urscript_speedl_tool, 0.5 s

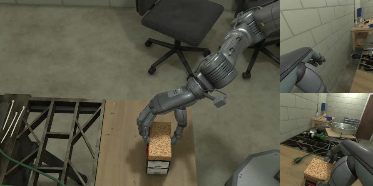R 64 729 375, -16 87 -46, -99 -16 4, 58, tips 18 17 148, 25 93 149, 4 92 149, -15 91 145, -33 91 130. L 276 449 -73, -39 91 12, 65 17 74, 114, tips 18 13 147, 25 -124 148, 5 -124 149, -15 -125 145, -33 -123 122. Camera 870, 1 81 59, 100 -1 0

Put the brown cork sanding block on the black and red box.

speedl(in_tool([-0.008, -0.002, 0.014, 0.00, 0.00, 0.00]), a=5) # right
rq_move(159) # right
set_thumb([0.000, 0.000, 0.000]) # right
set_index([0.000, 0.000, 0.000]) # right
set_middle([0.000, 0.000, 0.000]) # right
set_ring([0.000, 0.000, 0.000]) # right
set_little([0.000, 0.000, 0.000]) # right
speedl(in_tool([0.000, 0.000, 0.000, 0.00, 0.00, 0.00]), a=5) # left
rq_move(0) # left
set_thumb([0.000, 0.000, 0.000]) # left
set_index([0.000, 0.000, 0.000]) # left
set_middle([0.000, 0.000, 0.000]) # left
set_ring([0.000, 0.000, 0.000]) # left
set_little([0.000, 0.000, 0.000]) # left
